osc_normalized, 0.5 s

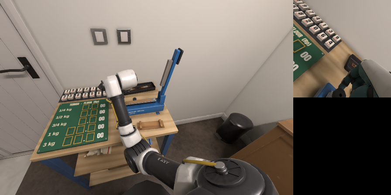R 567 -215 116, 0 0 -100, 98 -19 0, 13, tips 15 27 124, 16 64 126, 7 45 63, -10 42 56, -22 42 51. Base. Head -35 37. Camera 112 -52 555, 59 -45 -67, -56 -82 6

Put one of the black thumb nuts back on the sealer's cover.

[-0.001, -0.003, -0.065, 0.000, 0.000, 0.000, 1.00, 0.004, 0.001, 0.006, 0.000, 0.000, 0.000, 0.000, 0.000, 0.000, 0.003, 0.007, -0.005, 0.000, 0.000, 0.000, 0.000, 0.000, 0.000, 0.000, 0.000]
